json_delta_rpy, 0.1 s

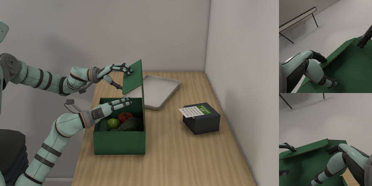R 593 5 1044, 55 82 -16, 76 -41 51, 81, tips 13 -10 103, 18 89 104, 3 91 105. L 607 127 1082, 88 -22 -42, -40 12 -91, 62, tips 12 -4 105, 18 -75 105, 3 -81 105. Base. Camera 724 -1119 1627, -4 90 -43, 100 5 0

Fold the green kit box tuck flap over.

{"right": {"position": {"x": -1.5, "y": -4.9, "z": -1.4}, "rotation": {"roll": 0.6, "pitch": 1.2, "yaw": -0.9}}, "left": {"position": {"x": 0.4, "y": 0.1, "z": -1.0}, "grip": 0.67, "middle": {"middle_x": 0.0, "middle_y": 1.2, "middle_z": 0.0}}}
